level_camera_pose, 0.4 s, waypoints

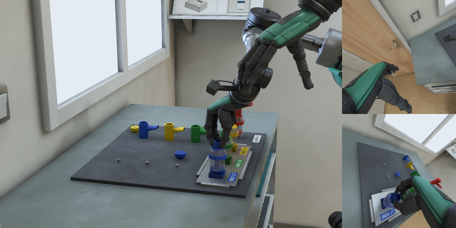R 114 442 1267, -4 100 1, -50 -3 87, 13, tips 14 32 124, 24 61 125, 6 60 125, -10 42 56, -22 42 51. L 184 216 926, 1 100 0, 99 -1 11, 96, tips 15 12 123, 21 -106 124, 4 -106 125, -13 -107 122, -28 -104 102. Base. Camera 553, 0 28 96, 100 2 0
R528610567496600501450497587013t500500500i500500500m500500500r500500500l500500500 L546554481501600500599499511096t500500500i500500500m500500500r500500500l500500500 B500500500

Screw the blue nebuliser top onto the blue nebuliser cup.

R529611567499600504538497592000t503517494i498491497m500491496l501499500
